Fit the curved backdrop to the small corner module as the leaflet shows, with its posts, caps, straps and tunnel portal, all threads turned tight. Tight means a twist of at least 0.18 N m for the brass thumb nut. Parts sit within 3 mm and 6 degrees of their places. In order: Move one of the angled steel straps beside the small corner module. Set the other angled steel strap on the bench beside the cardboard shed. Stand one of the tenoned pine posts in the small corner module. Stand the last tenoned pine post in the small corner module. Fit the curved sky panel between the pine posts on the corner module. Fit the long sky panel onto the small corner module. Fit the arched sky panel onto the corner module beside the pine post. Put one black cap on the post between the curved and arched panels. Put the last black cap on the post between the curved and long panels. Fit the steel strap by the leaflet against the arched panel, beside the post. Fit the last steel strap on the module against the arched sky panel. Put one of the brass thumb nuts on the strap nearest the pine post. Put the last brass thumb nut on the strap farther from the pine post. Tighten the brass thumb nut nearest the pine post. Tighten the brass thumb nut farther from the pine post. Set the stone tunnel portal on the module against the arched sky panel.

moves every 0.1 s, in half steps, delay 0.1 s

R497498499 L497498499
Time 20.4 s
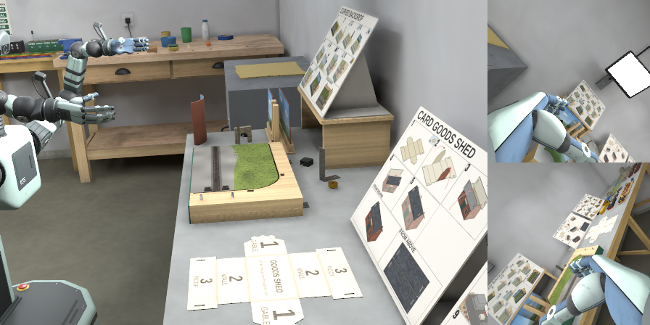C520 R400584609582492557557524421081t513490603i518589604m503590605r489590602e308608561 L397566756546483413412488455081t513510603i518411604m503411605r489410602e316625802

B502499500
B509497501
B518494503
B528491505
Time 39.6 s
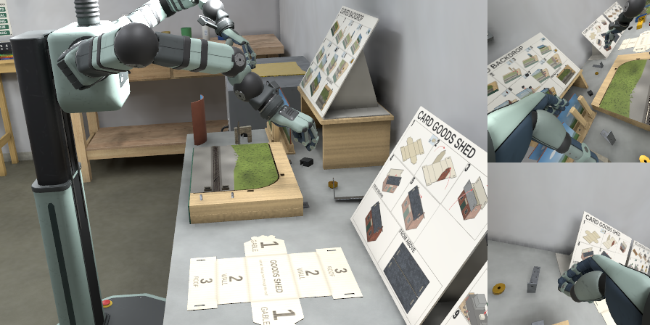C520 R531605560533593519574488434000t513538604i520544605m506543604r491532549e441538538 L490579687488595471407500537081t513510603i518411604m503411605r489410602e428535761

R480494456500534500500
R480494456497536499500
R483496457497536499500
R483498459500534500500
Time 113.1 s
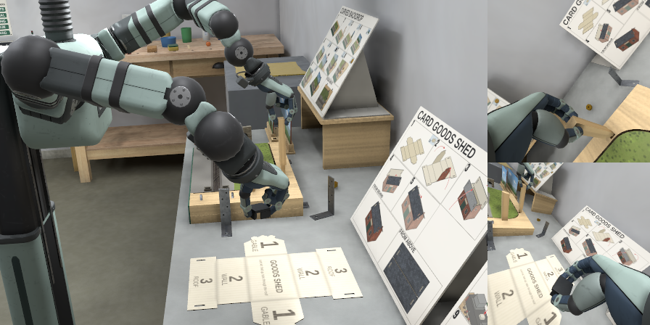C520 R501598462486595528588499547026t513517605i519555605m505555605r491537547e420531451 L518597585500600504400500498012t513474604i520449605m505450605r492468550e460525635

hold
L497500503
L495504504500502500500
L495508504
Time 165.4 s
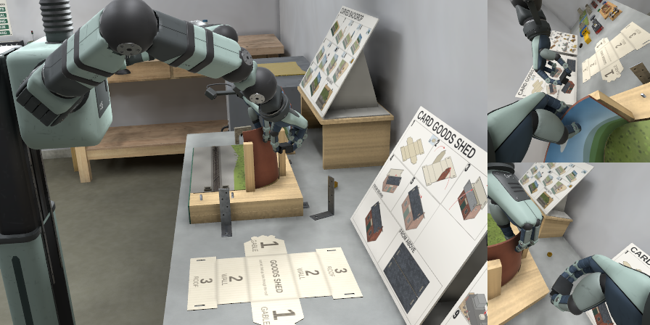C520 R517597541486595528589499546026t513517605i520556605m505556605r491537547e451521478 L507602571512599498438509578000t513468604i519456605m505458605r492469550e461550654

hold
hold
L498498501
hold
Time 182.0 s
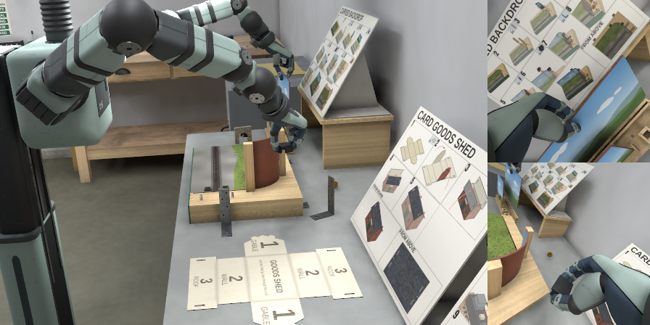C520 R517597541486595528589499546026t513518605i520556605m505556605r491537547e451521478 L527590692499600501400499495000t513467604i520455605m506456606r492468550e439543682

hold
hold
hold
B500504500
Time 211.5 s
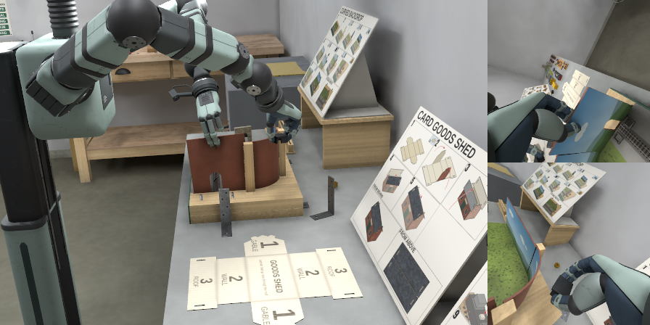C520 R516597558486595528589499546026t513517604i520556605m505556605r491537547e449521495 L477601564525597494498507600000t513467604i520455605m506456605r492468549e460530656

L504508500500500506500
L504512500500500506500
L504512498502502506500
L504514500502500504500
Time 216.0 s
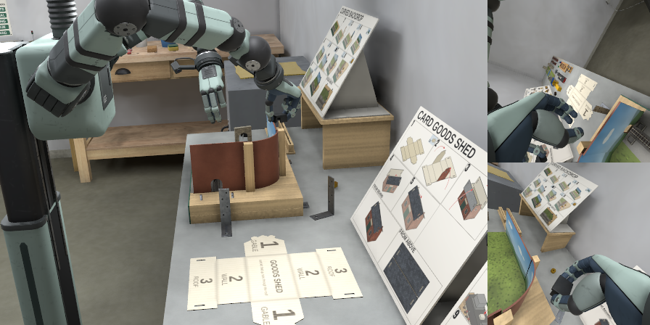C520 R515584558486595528589499546026t513517604i520556605m505556605r491537547e445516495 L478586563519598495498505600016t513475605i520446605m505446606r492467555e456522656

hold
hold
hold
B499505496
B498516486
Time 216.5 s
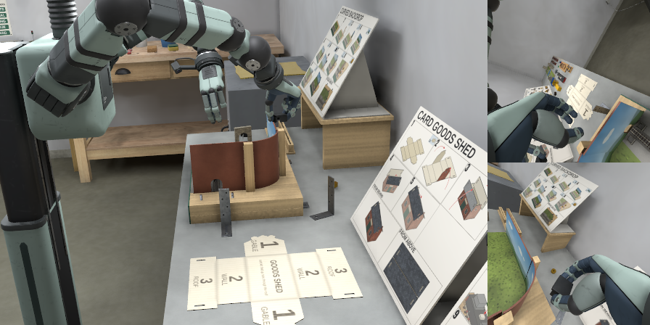C520 R516584558486595528589499546026t513517604i520556605m505556605r491537547e445516496 L478586563519598495498505600016t513475605i520446605m505446606r492467555e456522656

B497531472
B496544460
B495553452
B495556449
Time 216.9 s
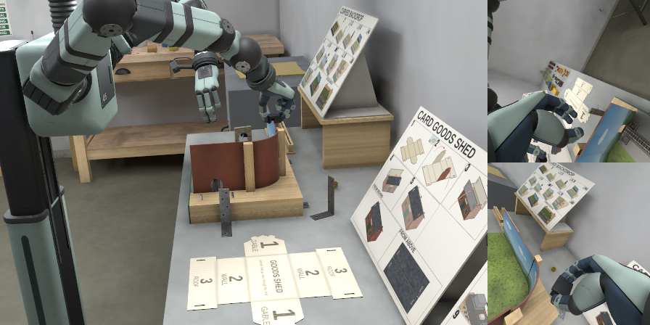C520 R510584560489595529593499538026t513517604i520556605m505556605r491537547e432515507 L474586569518598493508505600016t513475605i520446605m505446606r492467555e461522666

B496555450
B496547456
B497536467
B498521480
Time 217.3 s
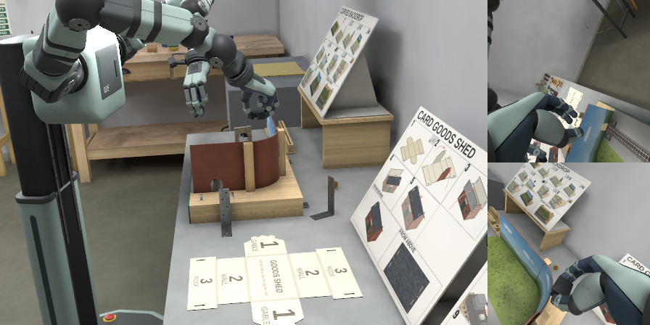C520 R502584565493595530597499524026t513517604i520556605m505556605r491537547e418516521 L467586579517598490522506597016t513475605i520446605m505446606r492467555e468522674

hold
hold
hold
hold
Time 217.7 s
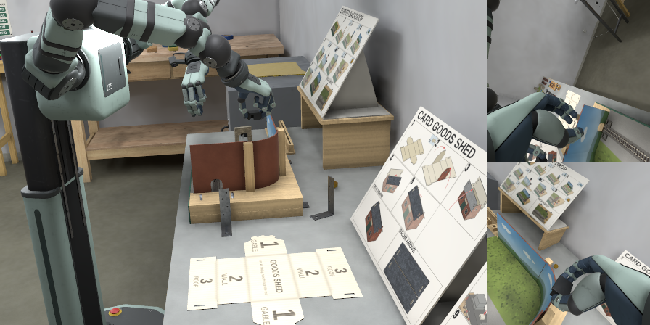C520 R501584564494595531598499522026t513517604i520556605m505556605r491537547e417516522 L467586579517598490524505597016t513475605i520446605m505446606r492467555e469522674

hold
hold
hold
hold
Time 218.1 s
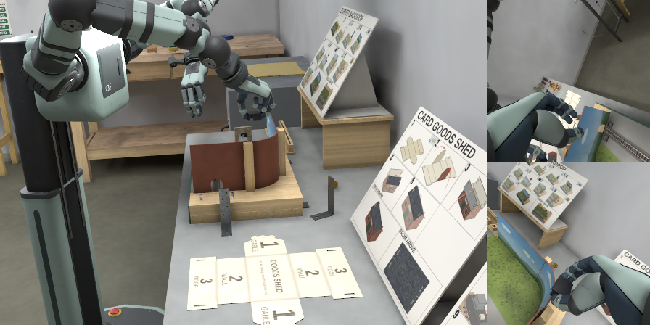C520 R501584565494595531598499522026t513517604i520556605m505556605r491537547e417516522 L467586580517598490524506597016t513475605i520446605m505446606r492467555e469522675

hold
B500502500
R497498503 B497512500
B493527500
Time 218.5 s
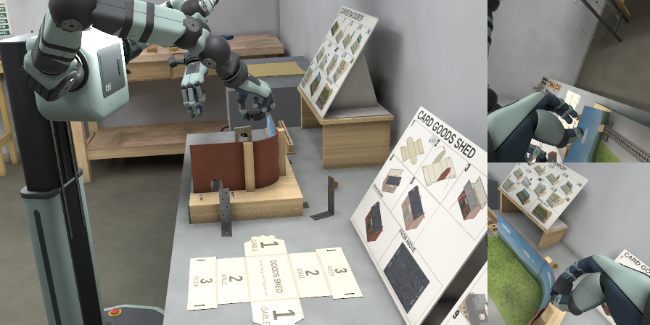C520 R501584565494595531598499522026t513517604i520556605m505556605r491537547e417516524 L467586579517598491524505597016t513475605i520446605m505446606r492467555e469522676

B490539500
L498494520 B490542500
B492535500
B495521500
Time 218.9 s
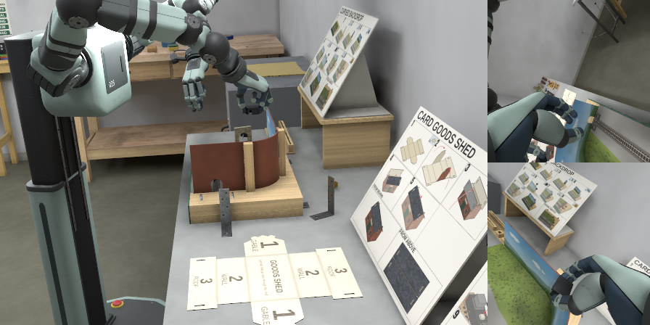C520 R500584584494595530598499522026t513517604i520556605m505556605r491537547e416515541 L466585599517598490524506597016t513475605i520446605m505446606r492467555e468522695

hold
hold
hold
hold
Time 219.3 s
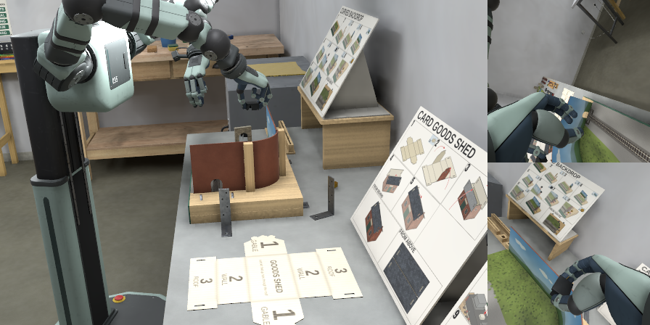C520 R500585584494595531598499522026t513517604i520556605m505556605r491537547e416516542 L466586599517598491524505597016t513475605i520446605m505446606r492467555e468522695

hold
hold
hold
hold
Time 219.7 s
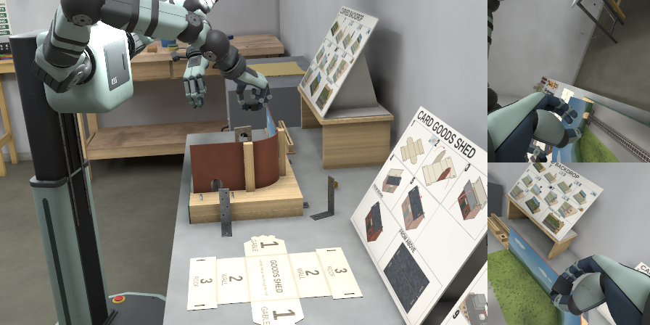C520 R500584586494595530598499522026t513517604i520556605m505556605r491537547e416515543 L466585601517598490524506597016t513475605i520446605m505446606r492467555e468522696

hold
hold
B501496500
B504485500
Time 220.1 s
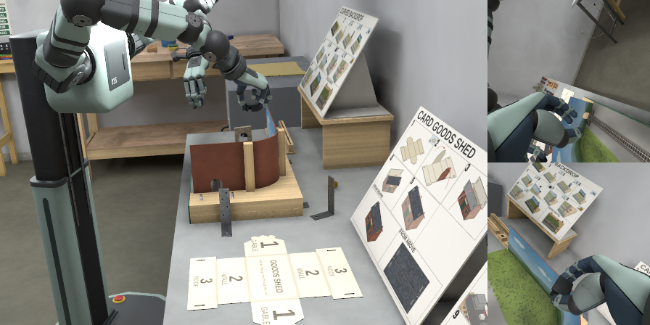C520 R500584585494595531598499522026t513517604i520556605m505556605r491537547e416516542 L466586600517598490524505597016t513475605i520446605m505446606r492467555e468522695

B507471500
B510462500
B511460499
B509466499
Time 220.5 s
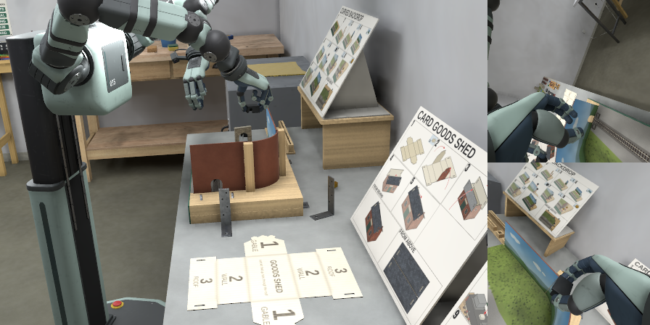C520 R501584572494595530598499522026t513517604i520556605m505556605r491537547e417516527 L467586587517598490524506597016t513475605i520446605m505446606r492467555e469522679

B505480500
hold
hold
hold
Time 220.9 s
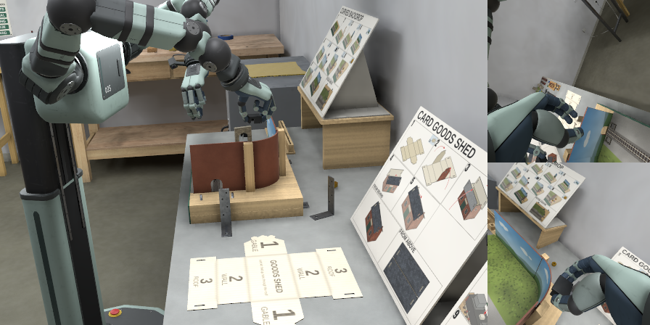C520 R501584563494595531598499522026t513517604i520556605m505556605r491537547e417515522 L467586578517598491524505597016t513475605i520446605m505446606r492467555e470522675

hold
hold
hold
hold
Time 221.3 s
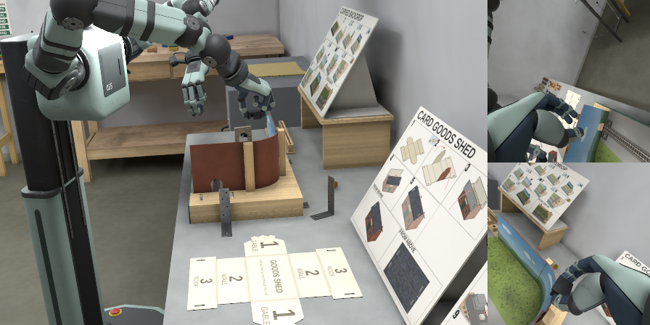C520 R501584564494595531598499522026t513517604i520556605m505556605r491537547e417516522 L467586579517598490524505597016t513475605i520446605m505446606r492467555e469522674

hold
hold
hold
B499503500
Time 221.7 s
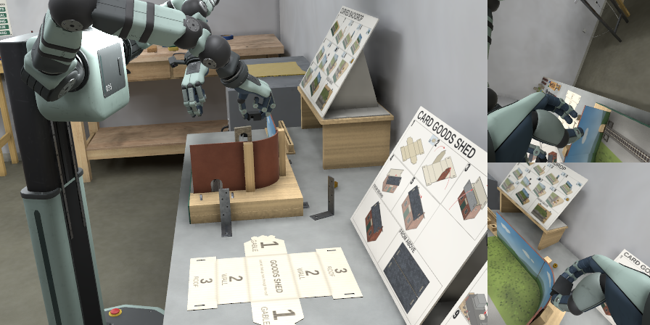C520 R501584565494595531598499522026t513517604i520556605m505556605r491537547e417515522 L467586579517598490524506597016t513475605i520446605m505446606r492467555e469522674

B496515500
B492530500
B489540501
B489541501
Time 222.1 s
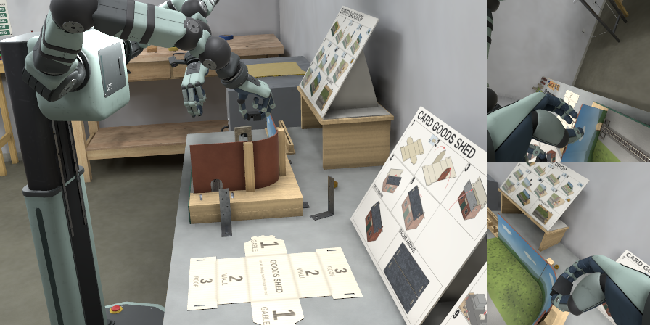C520 R501585571494595532598499522026t513517604i520556605m505556605r491537547e417515533 L466586586517598491524505597016t513475605i520446605m505446606r492467555e469522687

B491533501
B495517500
hold
hold
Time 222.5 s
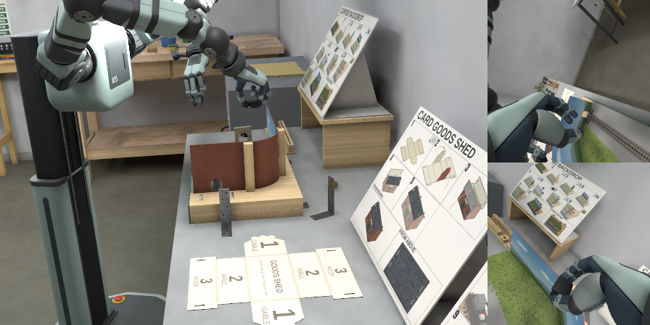C520 R500583589494595530598499522026t513517604i520556605m505556605r491537547e416516543 L466585604517598489524507597016t513475605i520446605m505446606r492467555e468522695

hold
hold
hold
hold
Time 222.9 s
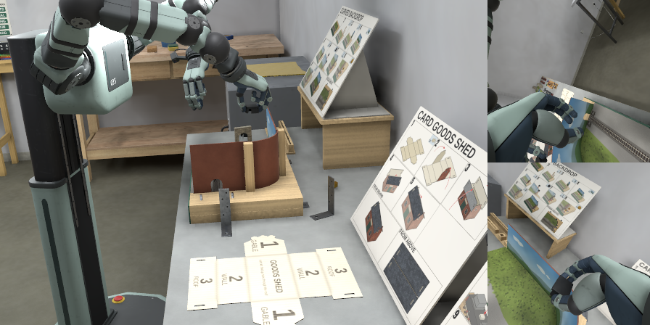C520 R500585584494595531598499522026t513517604i520556605m505556605r491537547e416515542 L466586599517598491524505597016t513475605i520446605m505446606r492467555e468522695

hold
hold
hold
hold
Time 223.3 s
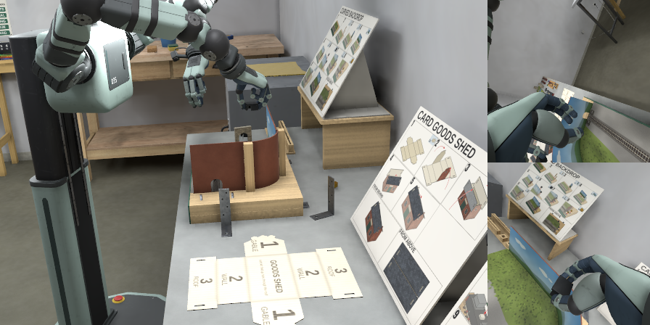C520 R500584585494595531598499522026t513517604i520556605m505556605r491537547e416516542 L466586600517598490524505597016t513475605i520446605m505446606r492467555e468522695

B502494500
B505482500
B508469500
B510461500
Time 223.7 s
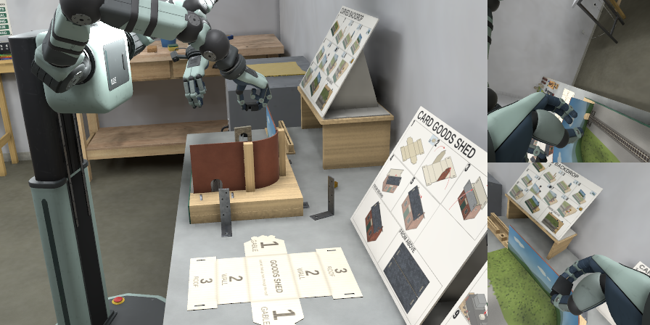C520 R500584582494595530598499522026t513517604i520556605m505556605r491537547e417516535 L466585597517598489524506597016t513475605i520446605m505446606r492467555e469522688

B511461499
B509469499
B505483500
hold
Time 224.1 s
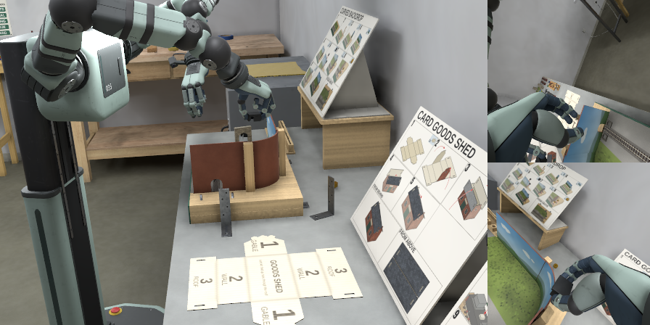C520 R501585561494595532598499522026t513517604i520556605m505556605r491537547e417515521 L467586576517598491524504597016t513475605i520446605m505446606r492467555e470522674

hold
hold
hold
hold
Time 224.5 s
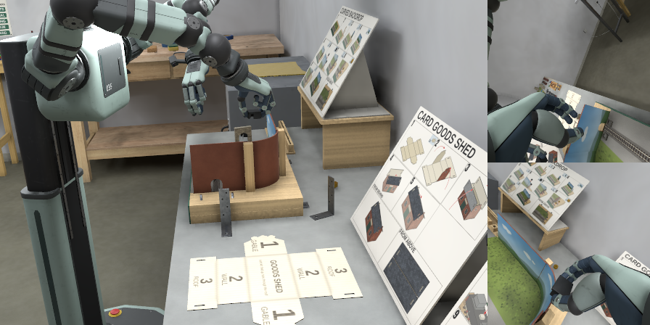C520 R501584566494595530598499522026t513517604i520556605m505556605r491537547e417515521 L467585581517598489524506597016t513475605i520446605m505446606r492467555e469522674

hold
hold
hold
hold
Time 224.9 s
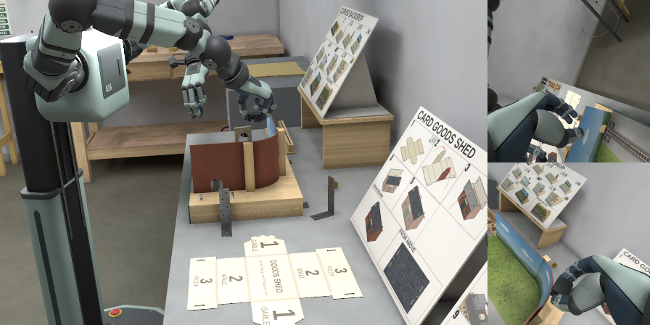C520 R501585563494595531598499522026t513517604i520556605m505556605r491537547e417516521 L467586578517598491524505597016t513475605i520446605m505446606r492467555e470522674

hold
B499505500
B495518500
B491532500
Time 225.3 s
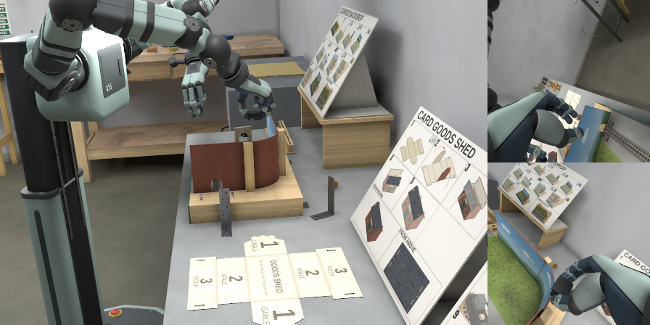C520 R501585564494595531598499522026t513517604i520556605m505556605r491537547e417516525 L467586579517598491524505597016t513475605i520446605m505446606r492467555e469522677

B488541500
B489540500
B491531500
B496514500
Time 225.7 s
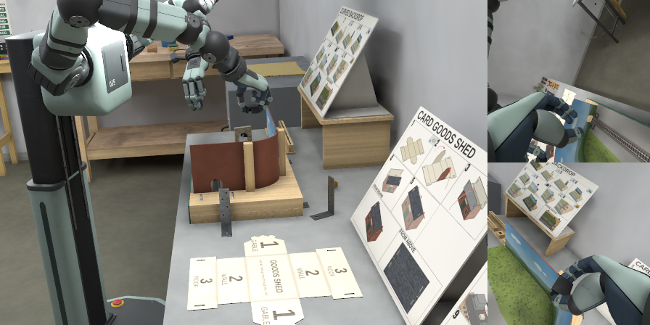C520 R500583586494595530598499522026t513517604i520556605m505556605r491537547e416515542 L466585600517598489524506597016t513475605i520446605m505446606r492467555e468522695

hold
hold
hold
hold
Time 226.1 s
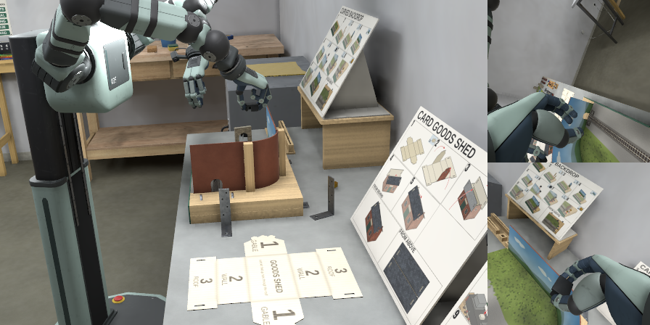C520 R500585582494595531598499521026t513517604i520556605m505556605r491537547e416516542 L466586597517598491524505597016t513475605i520446605m505446606r492467555e468522694

hold
hold
hold
hold
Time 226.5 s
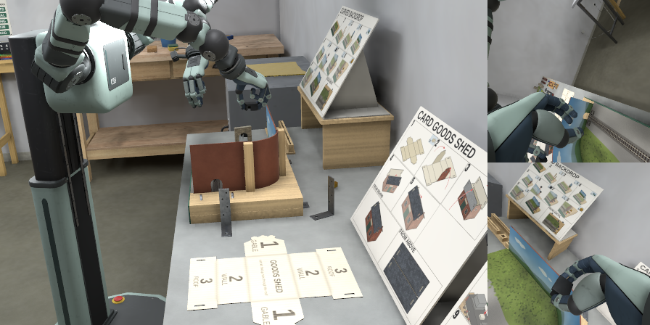C520 R500584586494595530598499522026t513517604i520556605m505556605r491537547e416515542 L466585600517598490524506597016t513475605i520446605m505446606r492467555e468522695

hold
R497500493500508500500 L509504522502494506500
R494500492499518498500 L521506552502486510500
R494500492499526498500 L534510572503480514500
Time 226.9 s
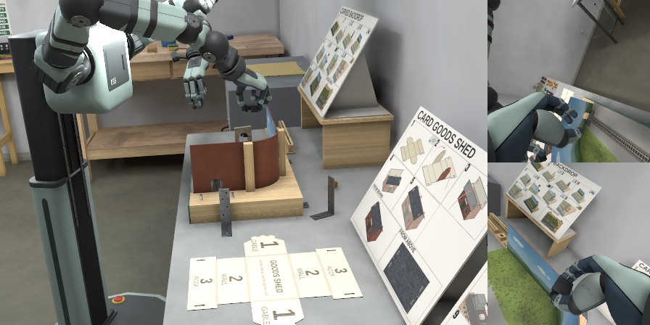C520 R500585583495595531598499517026t513517604i520556605m505556605r491537547e415515541 L467586602514599492521505598016t513475605i520446605m505446606r492467555e469523699

R494502490499532498500 L541514585506476519500
R495504487502534499500 L545516588505474522500
R493504483502534499500 L545518589503472523500e498532579
R493504483499534498500 L545516589502472521500e493534577
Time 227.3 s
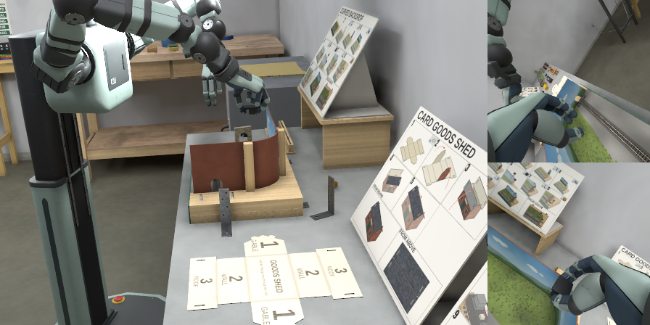C520 R499585580504595532600498493026t513517604i520556605m505556605r491537547e412514541 L476590621501600496502504600016t513475605i520446605m505446606r492467555e468528716

R495504487499536498500 L546516591502474521500
R493504488499536498500 L544516592500474522500
R493502488499534498500 L547518593498472522500
R494502485500534500500 L545518589498472520500
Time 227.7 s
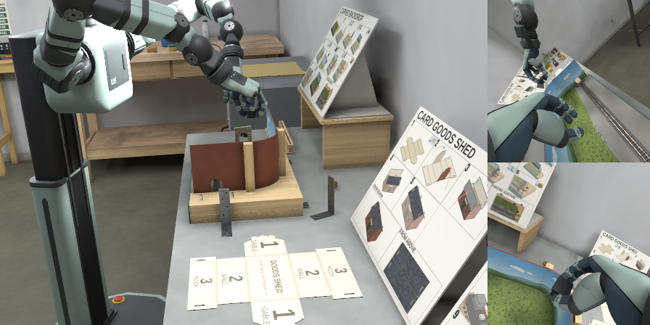C520 R499587576514595530594497467026t513517604i520556605m505556605r491537547e412512543 L486594641485599495480502598016t513475605i520446605m505446606r492467555e464534732

R494504485500536500500 L541516583498474520500
R494504485501536497500 L530512563498482516500
R492504486499534498500 L519506540497488510500
R493504483499534498500 L509504522500492504500
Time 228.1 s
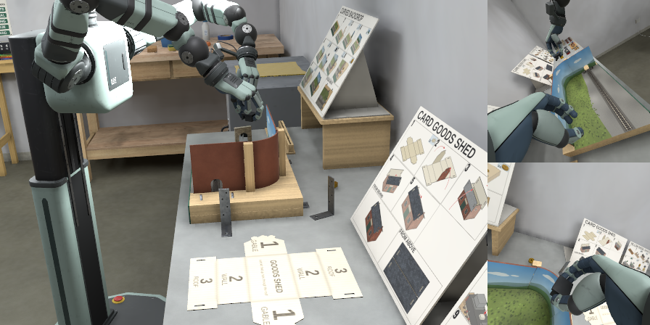C520 R498588573522594525582496443026t513517604i520556605m505556605r491537547e415509548 L494597657473596489464500593016t513475605i520446605m505446606r492467555e459538741

R493502483499536498500 L505502511501496502500
R494504485499536498500 L502498506500498500500
R495504487499534498500
R494504485500536500500 L498498501
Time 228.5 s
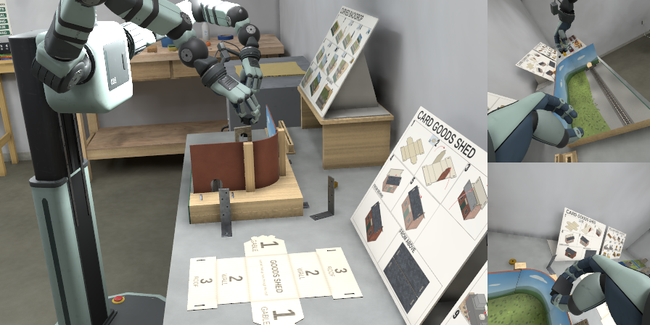C520 R497589569529594518564495423026t513517604i520556605m505556605r491537547e420506556 L495598659472595488461500592016t513475605i520446605m505446606r492467555e459538741

R492504486500536500500 L498500501500500500500
R494504485499536498500
R494504485499534498500e531508528
R494504485499534498500 Le504508498
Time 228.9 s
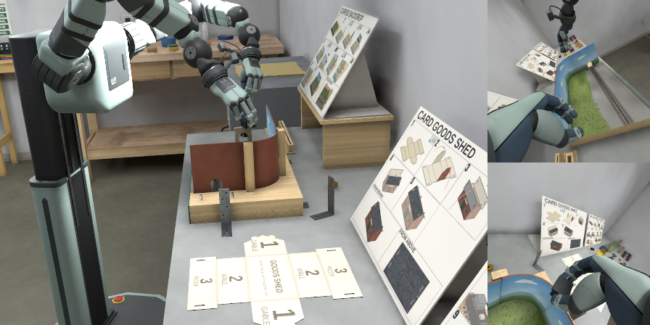C520 R497589566533594509540494409026t513517604i520556605m505556605r491537547e426506563 L495598659471595488461500592016t513475605i520446605m505446606r492467555e459538741

R493504483499536498500
R494504485500534500500 L497498499
R495504489500530500500e525506535
R494514492498522501500e523506534
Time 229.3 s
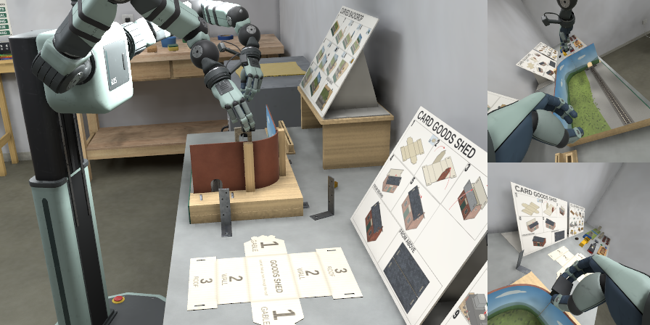C520 R496590562535594500515494401026t513517604i520556605m505556605r491537547e431508570 L495598659471595488461500592016t513475605i520446605m505446606r492467555e459539742

R495520493497512499500e519508525
R498516494499506498500e512508513
R497510497
R497506499
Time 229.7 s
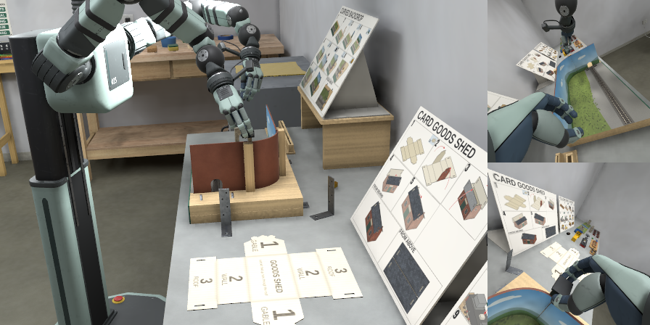C520 R496594561535593496506493400026t513517604i520556605m505556605r491537547e434509573 L495598659471595488461500592016t513475605i520446605m505446606r492467555e459539742

hold
hold
hold
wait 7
R496500495 L496498495
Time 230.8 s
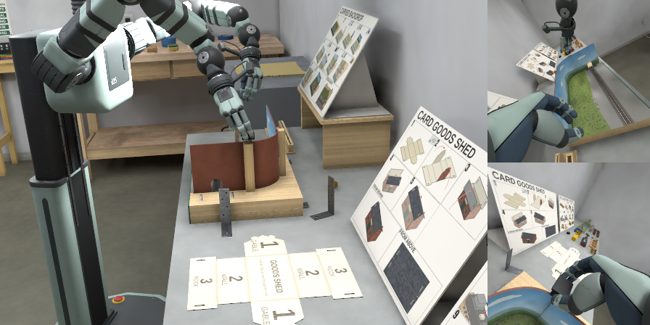C520 R496595561535593496506493400026t513517604i520556605m505556605r491537547e434509573 L495598659472595488461500592016t513475605i520446605m505446606r492467555e459539742

hold
hold
hold
hold
R498500501497502499500
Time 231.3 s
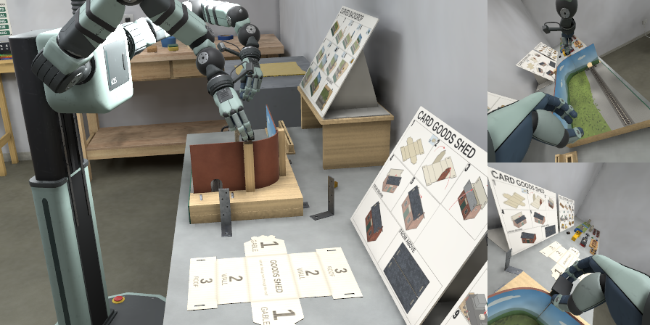C520 R496595560535593496506493400026t513517604i520556605m505556605r491537547e434509573 L495598659472595488461500592016t513475605i520446605m505446606r492467555e459539741

R499502503494502500500
R498502505491500499500
R497502503491500499500e510502530
R497502503491500499500
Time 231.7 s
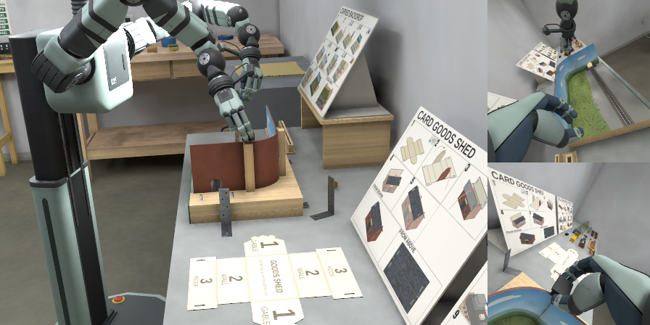C520 R496595561535593491506488401026t513517604i520556605m505556605r491537547e436510578 L495598659471595488461500592016t513475605i520446605m505446606r492467555e459539741

R495500504491500499500e510502535
R495502504491500499500
R497502503491500499500
R496504502491500499500
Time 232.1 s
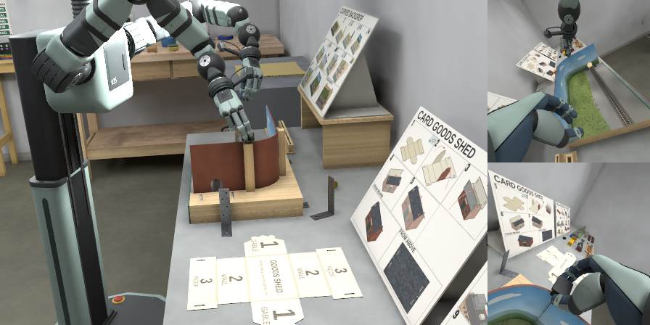C520 R496596562536592484506481402026t513517604i520556605m505556605r491537547e438510584 L495598659472595488461500592016t513475605i520446605m505446606r492467555e459539741

R498506501493500499500e511508526
R497508497e507504523
R496506495e503502514
R496504495
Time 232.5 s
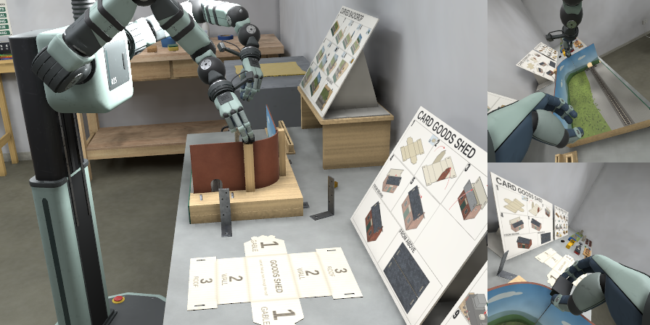C520 R496597562536591481505477403026t513517604i520556605m505556605r491537547e439511588 L495598659472595488461500592016t513475605i520446605m505446606r492467555e459539741

R498502494503500501500
R498500496504500500500
R498500496506500500500
R497500497
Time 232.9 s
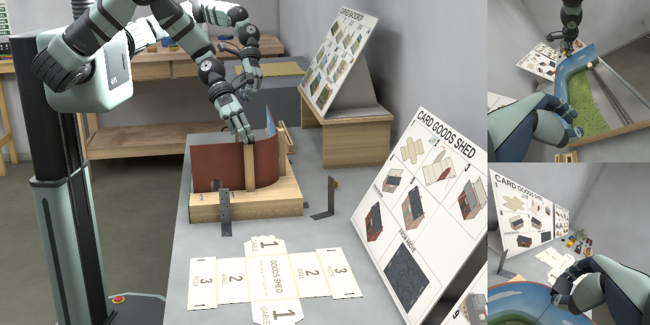C520 R496598561536592483505479402026t513517604i520556605m505556605r491537547e438510587 L495598659471595488461500592016t513475605i520446605m505446606r492467555e459539741

R497500497504500500500
R497500499506500500500
R497500499
R497500497504500500500
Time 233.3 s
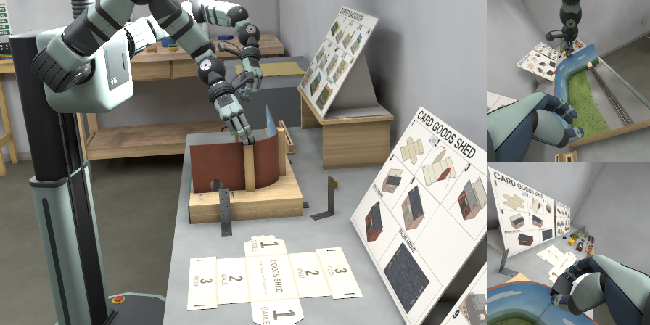C520 R496598561536592486505483402026t513517604i520556605m505556605r491537547e438510585 L495598659472595488461500592016t513475605i520446605m505446606r492467555e459539741

R497500497504500500500
R497500497504500500500
R497500497504500500500
R497500497506500500500
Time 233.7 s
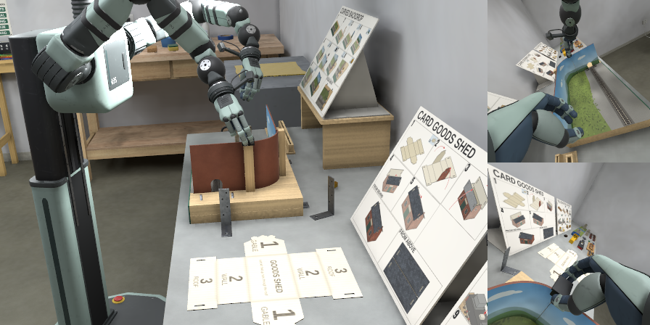C520 R496598561535593489506486401026t513517604i520556605m505556605r491537547e437509583 L495598659472595488461500592016t513475605i520446605m505446606r492467555e459539741

hold
R499500498504500498500
R499500498504500500500
R497500497
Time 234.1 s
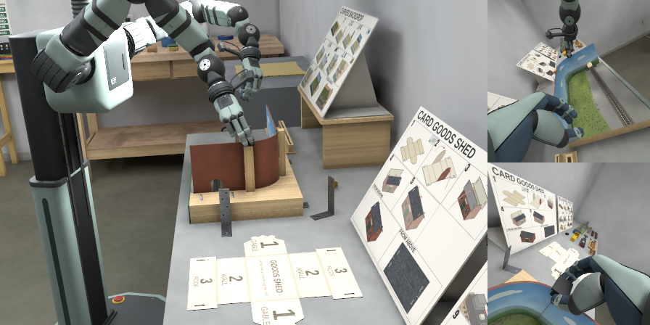C520 R496599561536593492506490401026t513517604i520556605m505556605r491537547e436509581 L495598659472595488461500592016t513475605i520446605m505446606r492467555e459539741

hold
hold
hold
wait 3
R497504499504500498500
